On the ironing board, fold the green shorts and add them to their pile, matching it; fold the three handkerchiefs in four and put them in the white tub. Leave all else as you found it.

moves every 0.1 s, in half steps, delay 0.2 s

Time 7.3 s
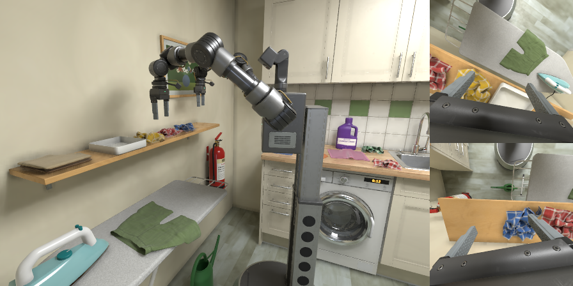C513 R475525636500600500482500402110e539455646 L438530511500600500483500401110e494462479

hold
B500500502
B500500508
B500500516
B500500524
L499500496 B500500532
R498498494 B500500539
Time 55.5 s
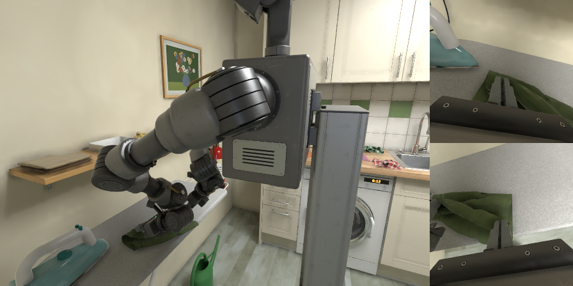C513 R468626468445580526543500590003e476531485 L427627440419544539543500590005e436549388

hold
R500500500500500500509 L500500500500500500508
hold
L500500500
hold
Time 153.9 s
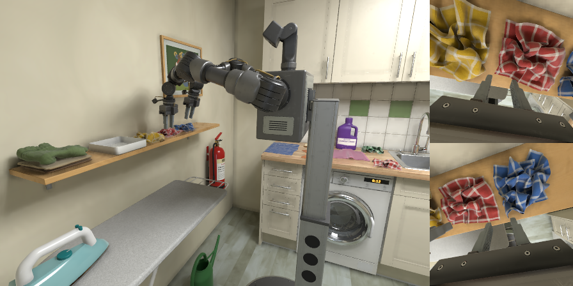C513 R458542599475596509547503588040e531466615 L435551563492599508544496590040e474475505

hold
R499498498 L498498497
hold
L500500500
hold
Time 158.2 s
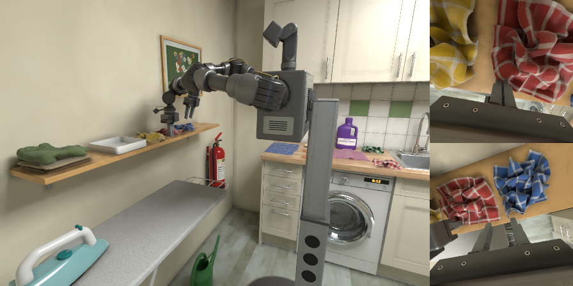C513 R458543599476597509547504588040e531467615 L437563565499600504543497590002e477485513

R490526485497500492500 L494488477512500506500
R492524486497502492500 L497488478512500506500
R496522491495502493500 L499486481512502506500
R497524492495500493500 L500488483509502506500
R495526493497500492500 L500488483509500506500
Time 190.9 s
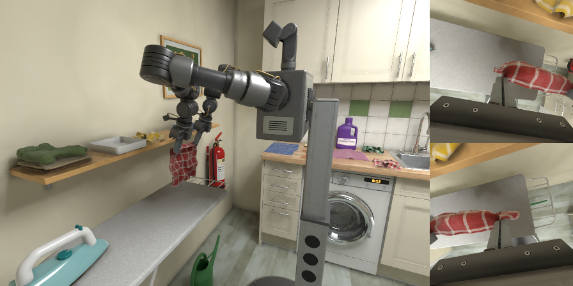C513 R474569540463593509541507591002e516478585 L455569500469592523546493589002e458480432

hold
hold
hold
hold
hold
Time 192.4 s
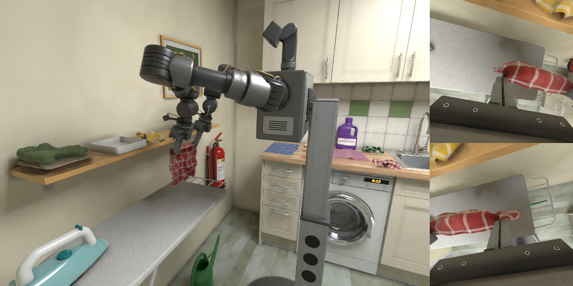C513 R474569540463593509541507591002e516478585 L455569500469592523546493589002e458480432

hold
hold
hold
hold
hold
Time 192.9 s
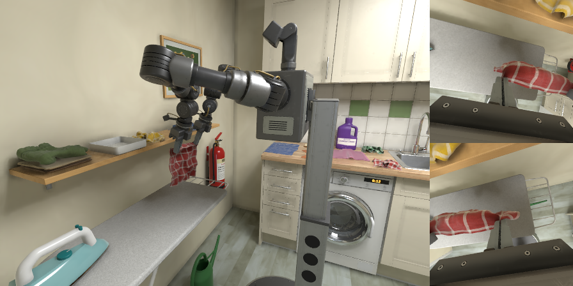C513 R474569540463593509541507591002e516478585 L455569500469592523546493589002e458480432

hold
hold
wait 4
R487508506505500507500 L485508506502500506500
R475514513506500513500 L472512512506500513500
R469516515508500514500 L466516514508498514500
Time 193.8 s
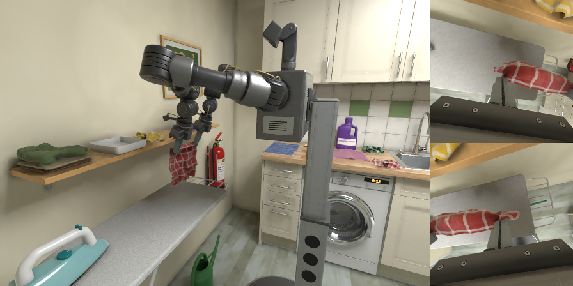C513 R474569540463592510541507591002e515479585 L455569500469592523546493589002e458481432

R467518516508500514500 L466516514506498515500
R469518515508500514500 L466516514506500515500
R469520515509500516500 L467516516507500517500
R469520515507500517500 L468518513509500516500
R467520516507500517500 L466518514509500516500
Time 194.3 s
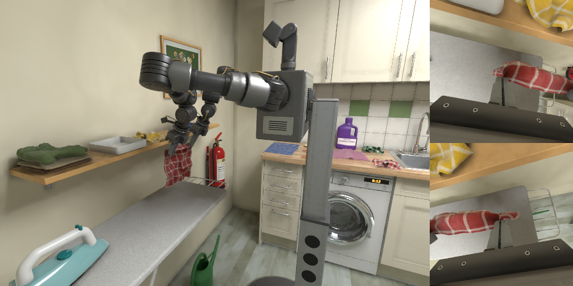C513 R466572544451586516540506592002e514482582 L447572504457586528546494588002e456488433

R464520515508500514500 L463520517508500514500
R461520518508500514500 L460520516506500515500
R459520519508500514500 L458520517508500514500
R459522519506500513500e495542506 L457522518506498513500e498532494
R461524518505500514500e496548508 L458522517506498513500e501532494
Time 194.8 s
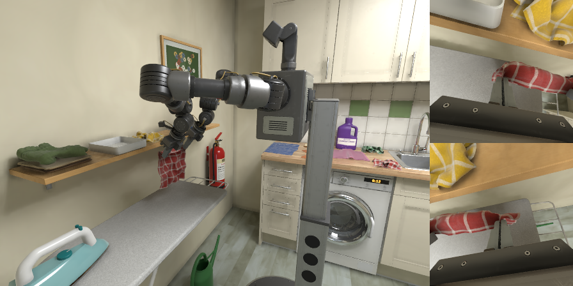C513 R456577548440578521539505592002e513488580 L437577508447578534548495588002e456497431

R466526517506500515500e496548508 L463524517508500514500e501536492
R472528512508500514500e496554505 L471528511506500515500e504542488
R483530507506500513500e499558508 L481528504505500514500
R496534501501500504500e500554514 L493532500502500503500
R508540497498500497500 L504540495499500496500
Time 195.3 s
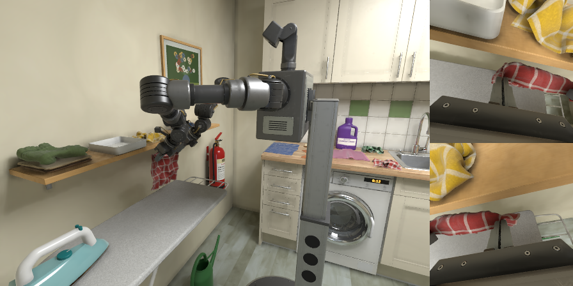C513 R447583552432569525539505592002e512501583 L428583512438569537548495588002e456506429

R515546494496500491500 L514546492494498492500
R521548492496500491500 L520548491494498492500
R525550490496500491500 L524548488496500491500
R526548489495500489500 L524548485495500489500
R525542487495500489500 L524544485495500489500
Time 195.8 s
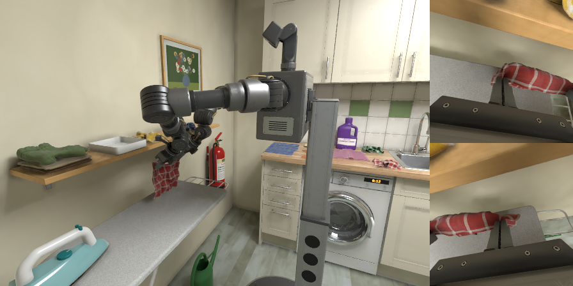C513 R450594550435572523539505592002e512511583 L431594511441572536547495588002e456512430

R525540487495500489500 L524540485495500489500
R526538489495500489500 L527538486495500489500
R529538489495500489500 L527536486493500490500e500508510
R531536488495500489500 L528536485493500490500
R530536486495500489500 L530534486495498489500
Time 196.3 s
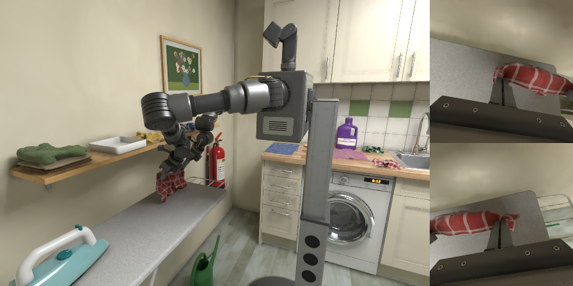C513 R456605547443580519539506592002e513517583 L438605507449580533547494588002e456516431

R531536485494500487500 L531536485494498487500
R532532487494500487500 L530534484494500487500
R532532487495500489500 L530534484495500489500
R531532485495500489500 L532532482495500489500
R533532484496500488500 L532530482495500489500
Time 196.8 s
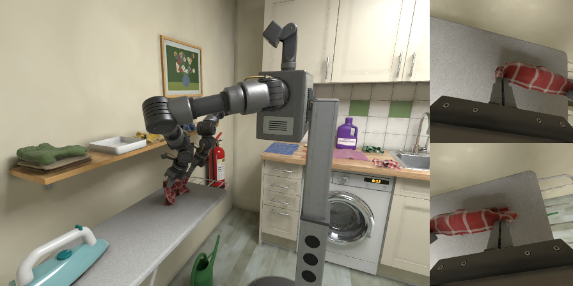C513 R465615543452586515539507592002e514523584 L446615503458586528546494588002e457520432

R533530484495500489500 L532530482495500489500
R536530485495500489500 L532530482493500490500
R536530485495502489500 L534530483493500490500e500510510
R534528486495502489500 L534528483495498489500
R536528485495500489500 L534526483495498489500
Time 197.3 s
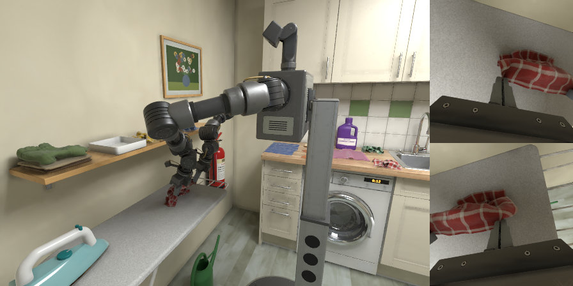C513 R474623539461591511540507591002e515529583 L454623499467591524546494589002e457524433

R536526485495500489500 L534526483495500489500
R537526483496500488500 L536528482493500490500
R536526482496500488500e503514490 L535526480493500490500
R537526483495500489500 L535524480495500489500
R539526482495500489500 L538524481495500489500
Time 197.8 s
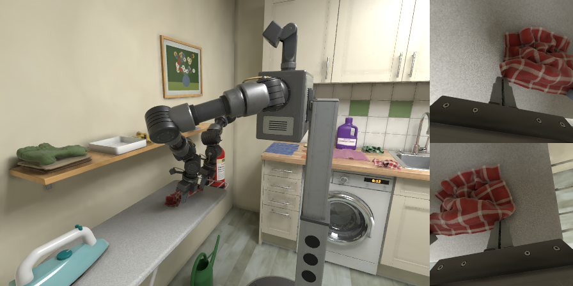C513 R483631534470595506541507591002e517534582 L464631495476595519545494589002e458528434

R539524482496500491500 L538524481496500491500
R539522482496500491500 L538524481496500491500
R539522482495500489500 L538522481495500489500e502510506
R525514490 L524512488
hold
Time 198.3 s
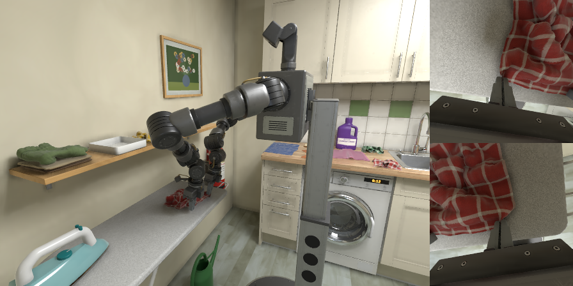C513 R493637529479598502542507591002e519540581 L474638490486598515545493589002e459532434

hold
hold
hold
R501498502500500500512
hold
hold
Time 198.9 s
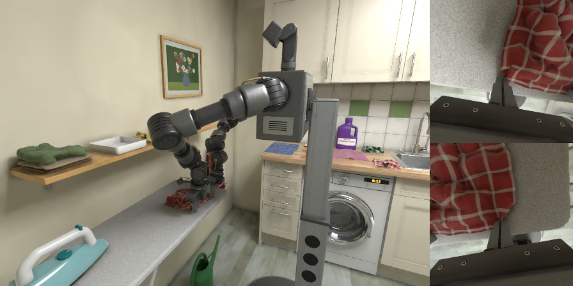C513 R495639529481598501542507591002e519540581 L476638489488598514545493589002e459532434

hold
R499500498500500500514
hold
hold
hold
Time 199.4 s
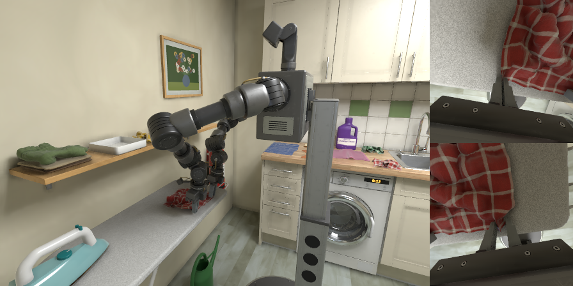C513 R495639529481598501542507591028e519540581 L476638489487598514544493589002e459532434

R501492502503500500500
R498478504505500504500
R493466507507502507500
R490460510507502507500
R484466512509500506497
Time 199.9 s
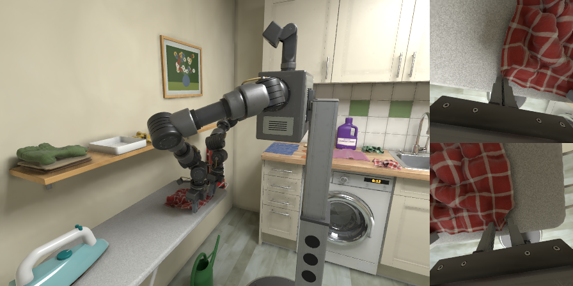C513 R494634530479598504542505591028e518538580 L476638489488598514544493589002e459532434

R472482512507500507500
R457492516507502507500
R442496519506502508496
R430496522506500508493
R424498524506500508500e501502492
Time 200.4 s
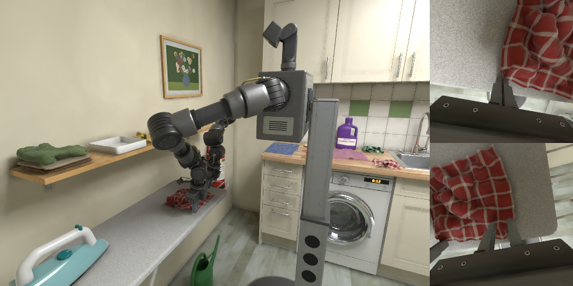C513 R485630533473596511543502590021e516533578 L476638489487598514544493589002e459532434

R424498524506500508496e501504487
R429498524506500508500e499500481
R430502522506500508486e501506480
R435514522505500507500e505522477
R441524520503500508500e510530476
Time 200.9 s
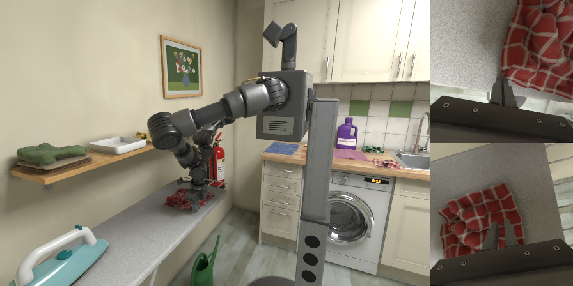C513 R465629539466593516543500590000e516534574 L476638489487598514544493589002e459532434

R451530517503500508500e513534476
R469532512502500506500e512532479
R486528505e510524483
R497522502e509518489
R498520501e509516496
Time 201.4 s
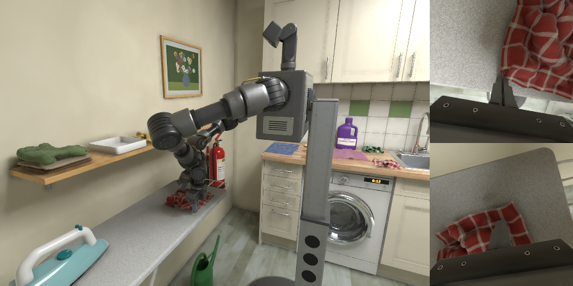C513 R454637543462591518543500590000e519541567 L476638489488598514544493589002e459532434

R500518500e508518494
R501514502e508514497
Re504508499
hold
R501504502
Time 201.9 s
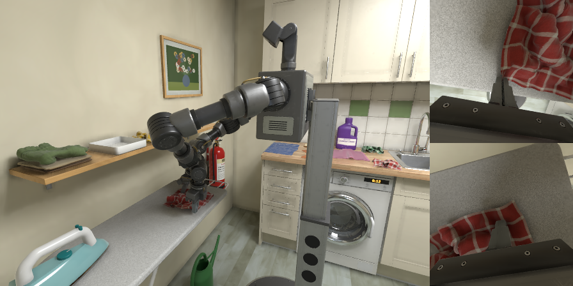C513 R454640543462591518543500590000e520545566 L476638489487598514544493589002e459532434

hold
R499504506
R499504508
R496504512
R496504515
R494504519
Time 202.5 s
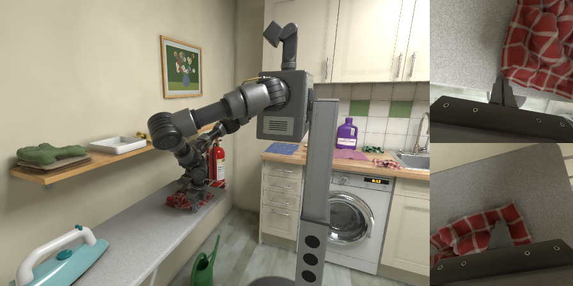C513 R453640544462591518543500590000e520545567 L476638489487598514544493589002e459532434

R493504522
R492504523
R491504526
R491504529
R489504530
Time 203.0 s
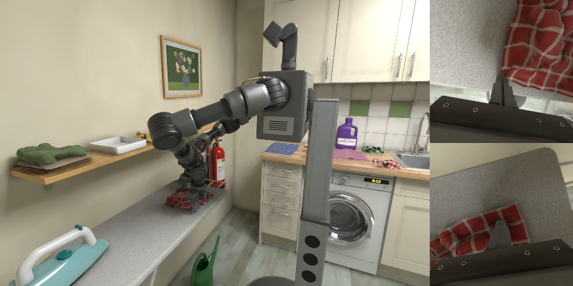C513 R451640549462591518543500590000e520545569 L476638489487598514544493589002e459532434

R489504532
R488504535
R490504531
hold
hold
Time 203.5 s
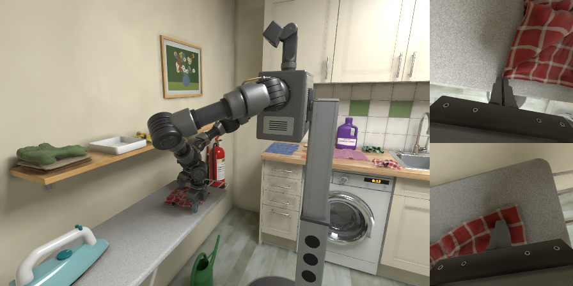C513 R449640555462591518543500590000e520544571 L476638489487598514545493589002e459532434

hold
R499504506
R499500506
R501486504
R502470499
R504462495
R510464493500500500512
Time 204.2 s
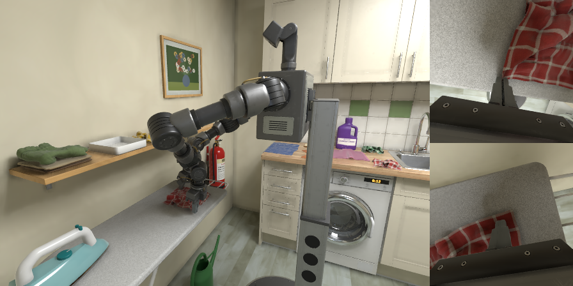C513 R448638556462591518543500590000e519542574 L476639489488598514544493589002e459532434

R519470489497500495500
R531474485496500491513
R545476478495500489500
R560478470494500487508
R569480466495500486500
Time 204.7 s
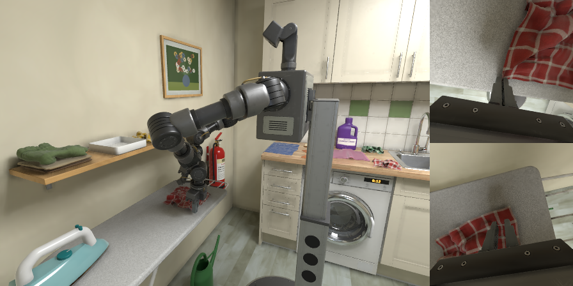C513 R454630553465592516543500590015e518537581 L476638489488598514544493589002e459532434

R574484462495500486507
R572488464494500487500
R567494467494500487504
R560498470494500487500
R556502472494502485504e499496498
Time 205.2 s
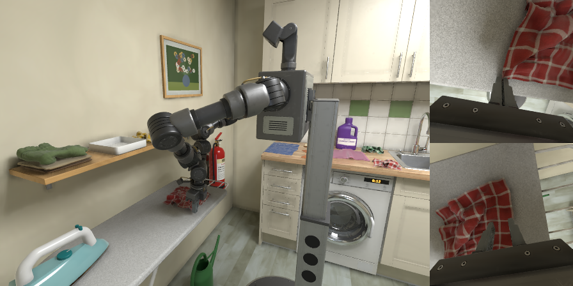C513 R472625544476596511543500590034e519538586 L476638489488598514544493589002e459532434

R552506476494502485500e494488495
R547508477494500485504e494486495
R547510477492500486500e495488493
R542510480492500486500e497490495
R525508487e498496497
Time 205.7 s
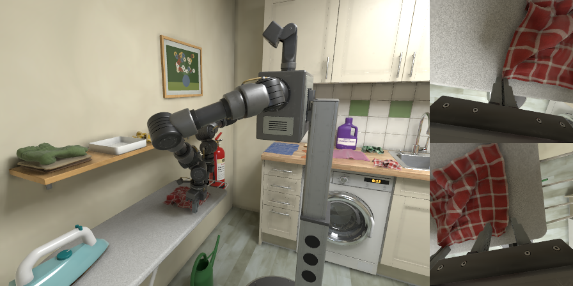C513 R486626538488599506543500590042e518536585 L476638489488598514544493589002e459532434

R509502496
R502500499
hold
R500504497499500498495
R502520486
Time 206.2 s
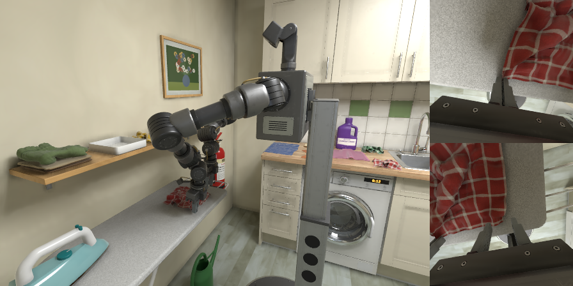C513 R491628535493600503543500590042e517535584 L476638489488598514544493589002e459532434

R503536473498500497490
R505540472499500496500
R502534479499500496500
R502530489
R500524497
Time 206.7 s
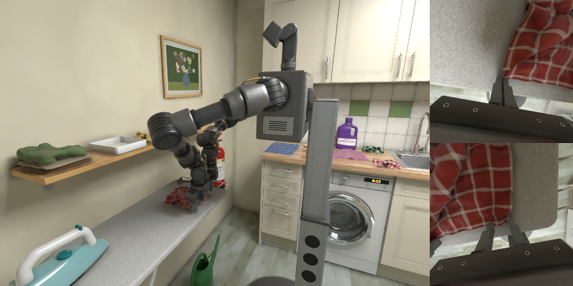C513 R492636530497600502543500590032e519540577 L476638489487598514544493589002e459532434

R501520502
R500516500
R500512500
R500508500
R502504499
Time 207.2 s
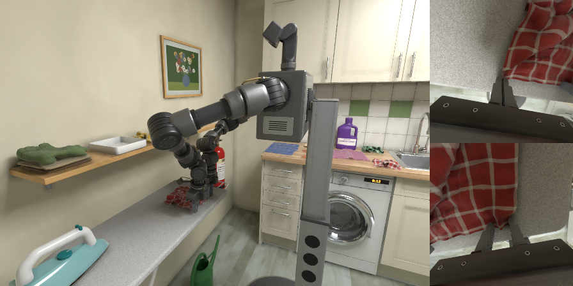C513 R492641530497600502543500590032e520544575 L476638489487598514544493589002e459532434

R502502499
R500502500500500500494
hold
hold
R500502500500500500490
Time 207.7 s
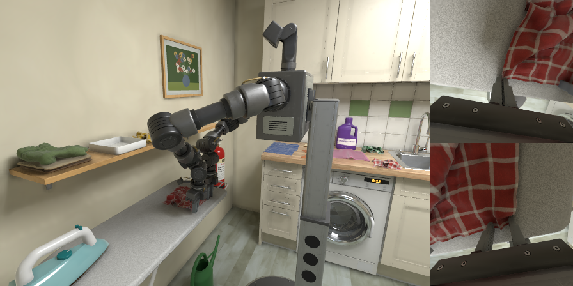C513 R492641530497600502543500590028e520544575 L476638489487598514544493589002e459532434

hold
R501502502500500500509
hold
hold
hold
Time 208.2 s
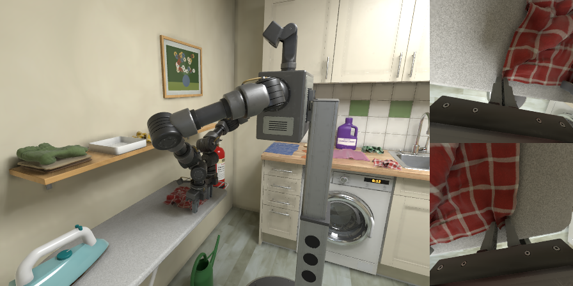C513 R492641529497600501543500590027e520544575 L476638489487598514544493589002e459532434

hold
R500502500500500500494
hold
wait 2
R501502502500500500496
hold
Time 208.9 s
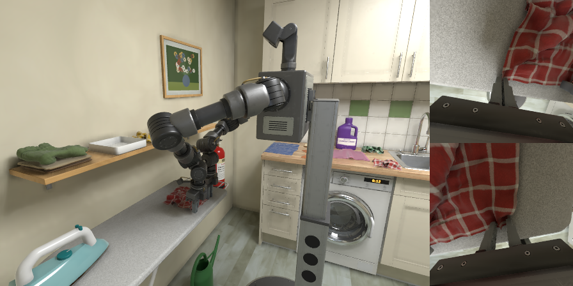C513 R492641529497600501543500590021e520544575 L476638489487598514544493589002e459532434

hold
hold
R501502502500500500495
hold
hold
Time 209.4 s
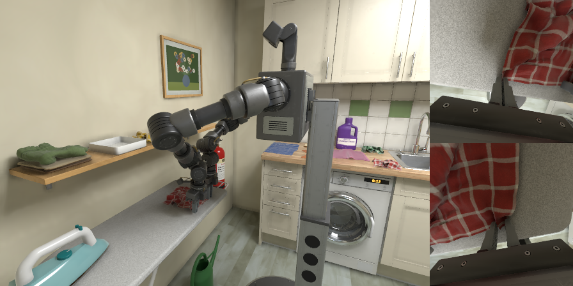C513 R492641529497600501543500590013e520544576 L476638489487598514544493589002e459532434

hold
R500502500502500499494
R500502500502500499494
R500502500500500500495
hold
R501502502
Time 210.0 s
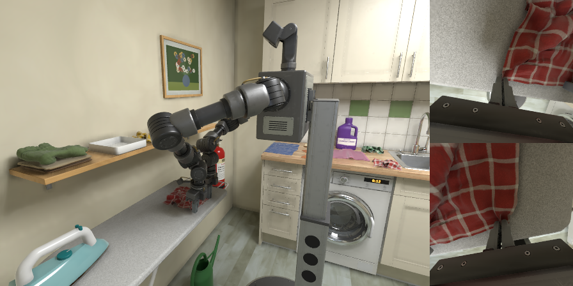C513 R492641529497600502543500590004e520544575 L476638489487598514544493589002e459532434

hold
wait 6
L500500500500500500511
hold
hold
hold
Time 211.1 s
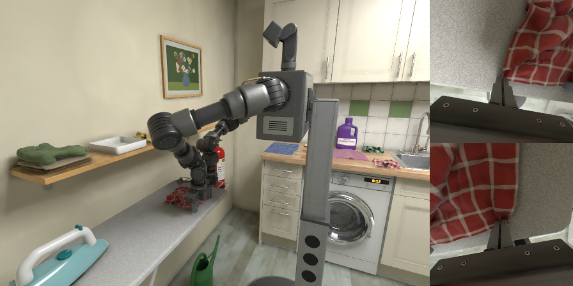C513 R492641529497600501543500590002e520544575 L476638489488598514545493589012e459532434

L500500500500500500513
hold
hold
hold
L498492501500498503500
L497478502499498506500
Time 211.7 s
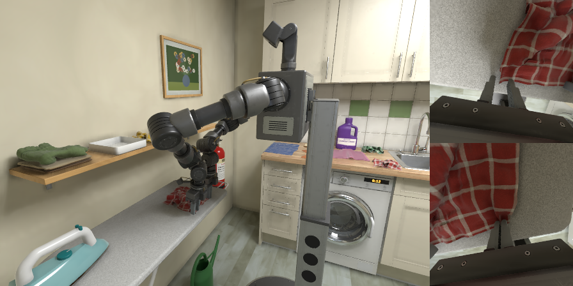C513 R492641529497600501543500590002e520544575 L476639489488598514545493589026e459532434

L495466503500500510500
L492460503500500510500
L487464506500498510497
L477474516500498510500
L467486526503500510500
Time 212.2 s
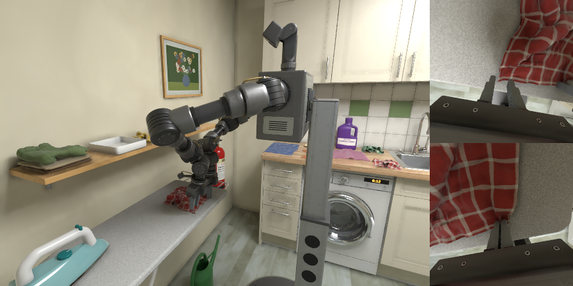C513 R492641529497600501543500590002e520544575 L474630489480597514544496590026e458528436

L457488536503500510497
L447490543501500509494
L443492550501500509500e492486537
L441494552503498510497e495490538
L441494552503498510500e497494537
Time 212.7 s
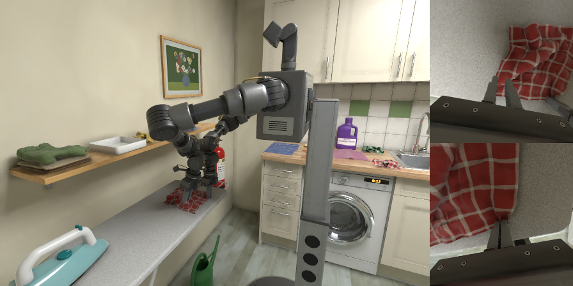C513 R492641529497600502543500590002e520544575 L462627499471595515544499590017e456525443

L443504548503500508486e499500533
L443516548503500508500e502510530
L447528543503500508500e505522531
L455536537503500508500
L467536526
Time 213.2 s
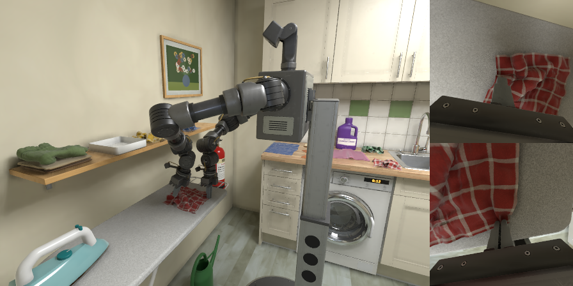C513 R492641529497600502543500590002e520544575 L446630512464592517543500590000e456527452

L480532514
L489528505501500502500
L494526502
L496522501
L496516501
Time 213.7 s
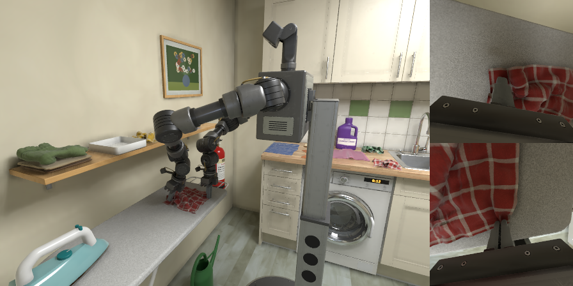C513 R492641529497600501543500590002e520544575 L440639515462591518543500590000e458533456

L498510501
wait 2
L497506500
L494506499
L492506499
L489506498
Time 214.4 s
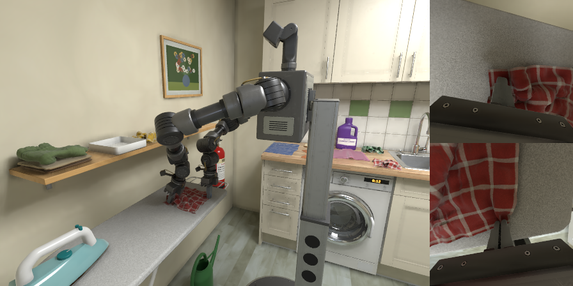C513 R492641529497600502543500590002e520544575 L440640516462591518543500590000e458534456

L485506496
L484506494
L481506494
L478506493
L477506492
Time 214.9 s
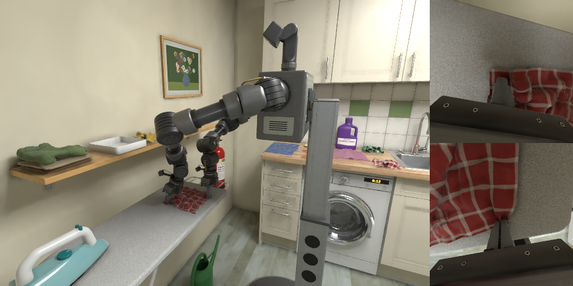C513 R492641529497600502543500590002e520544575 L438640515462591519543500590000e458534456

L474506491
L471506491
L470506489
L468506489
L465506488
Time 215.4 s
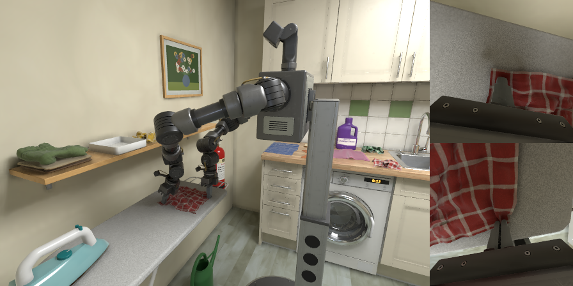C513 R492641529497600502543500590002e520544575 L432640514462591519543500590000e458533455

L462506488
L470506489
L483506493
hold
L495506496
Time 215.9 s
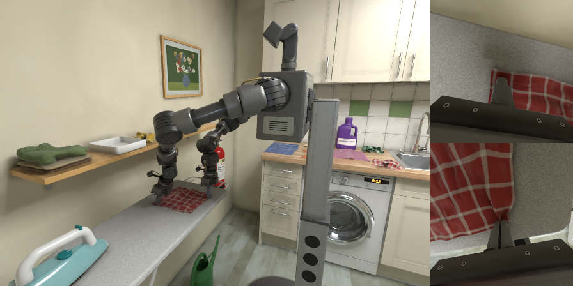C513 R492641529497600502543500590002e520544575 L425640512462591519543500590000e457533454

hold
L498496497
L500478500
L504466502e492470496
L510462503
L518468497498500497512
